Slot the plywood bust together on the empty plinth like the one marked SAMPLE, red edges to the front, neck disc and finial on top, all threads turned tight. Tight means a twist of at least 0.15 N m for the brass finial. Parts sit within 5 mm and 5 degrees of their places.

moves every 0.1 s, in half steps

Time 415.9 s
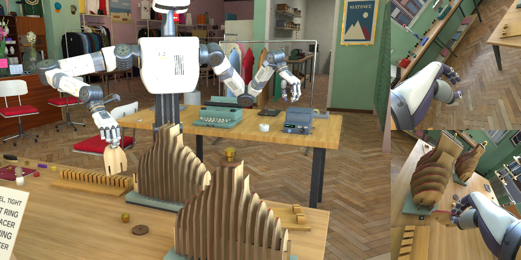C515 R417607576504600499570496429002t515540624i522558625m505557624r490540566l479539559e335542643 L612580662500600500436500577023t515472624i523434626m506434625r490460566l478461560e571587734

R553486511497444496500
R554490514497452496500
R557492515498460495500
R557494515498468495500
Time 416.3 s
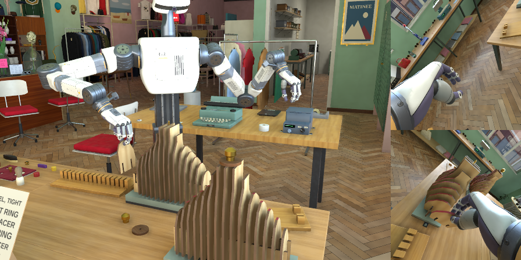C515 R428605578507600499590493457002t515540624i522558625m505557624r490540566l479539559e338546637 L612580662500600500436500577023t515472624i523434626m506434625r490460566l478461560e571587734

R551496514500478496500
R543498513499486497500
R529500510499494497500
R516500508499498497500
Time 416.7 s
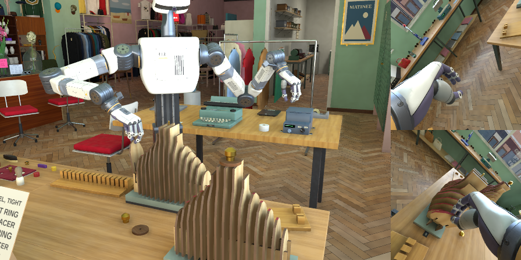C515 R437604581509600499594491468002t515540624i522558625m505557624r490540566l479539559e342550633 L612580662500600500436500577023t515472624i523434626m506434625r490460566l478461560e571587734

hold
hold
hold
hold
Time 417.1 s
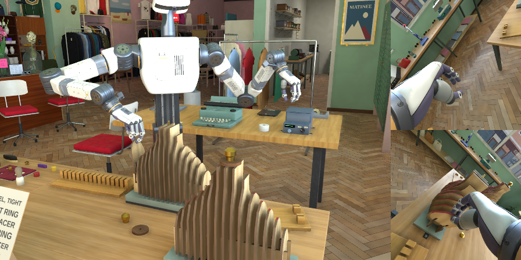C515 R438604581510599499594490468002t515540624i522558625m505557624r490540566l479539559e342551633 L612580662500600500436500577023t515472624i523434626m506434625r490460566l478461560e571587734

hold
R501500498
R502500496500502500500
R504500497500504500500
R504502497500504500500
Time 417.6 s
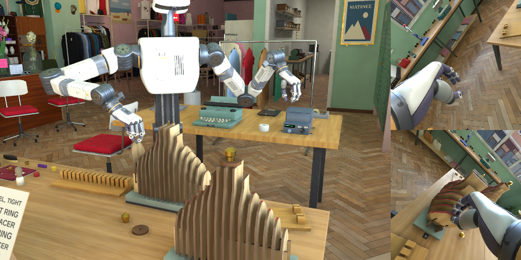C515 R438604581510599499594490467002t515540624i522558625m505557624r490540566l479539559e342551633 L612580662500600500436500577023t515472624i523434626m506434625r490460566l478461560e571587734

R504502497500504500500
R502502496500504500500
R504502497500504500500
R504504497500504500500
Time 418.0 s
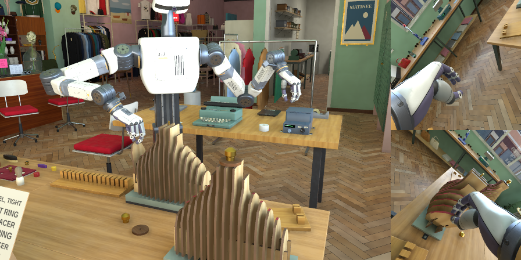C515 R439605580510599499593490464002t515540624i522558625m505557624r490540566l479539559e343551632 L612580662500600500436500577023t515472624i523434626m506434625r490460566l478461560e571587734

R501508498
R501510498500502500500
R500512500
R500512500
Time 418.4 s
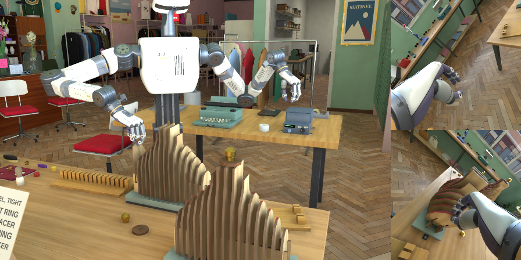C515 R439607580510599499592490463002t515540624i522558625m505557624r490540566l479539559e343552632 L612580662500600500436500577023t515472624i523434626m506434625r490460566l478461560e571587734

R500512500
R500512500
R500512500
R499512502
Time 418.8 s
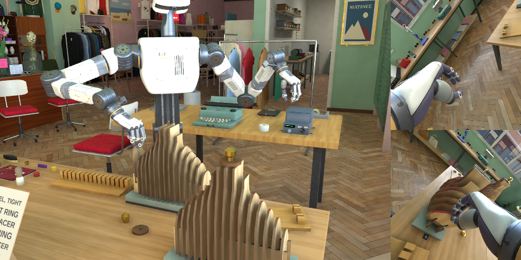C515 R439609580510599499592490463002t515540624i522558625m505557624r490540566l479539559e343553632 L612580662500600500436500577023t515472624i523434626m506434625r490460566l478461560e571587734

R499512502
R499512502
R500512500
R498512499
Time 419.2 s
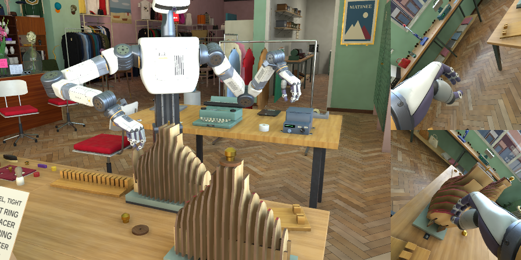C515 R439612580510599499592490463002t515540624i522558625m505557624r490540566l479539559e343554633 L612580662500600500436500577023t515472624i523434626m506434625r490460566l478461560e571587734

R498512499
R499512502
R499512502
R500512500
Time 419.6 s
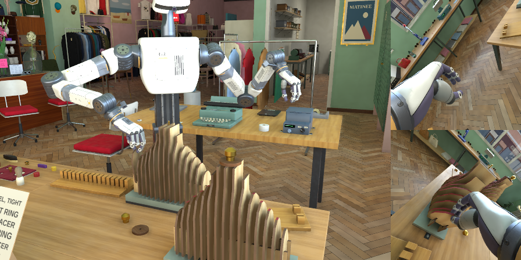C515 R438614580510599499592490463002t515540624i522558625m505557624r490540566l479539559e344555633 L612580662500600500436500577023t515472624i523434626m506434625r490460566l478461560e571587734

R500512500
R500512500
R498512499
R498512499
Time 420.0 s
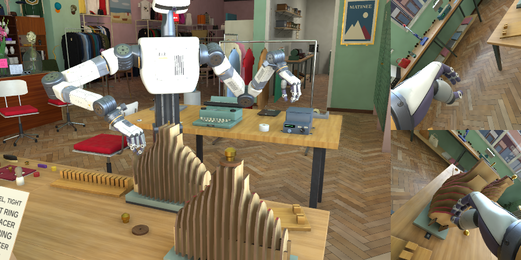C515 R438617580510599499592490463002t515540624i522558625m505557624r490540566l479539559e344556633 L612580662500600500436500577023t515472624i523434626m506434625r490460566l478461560e571587734

R500514500
R500514500
hold
R500500500t500505499
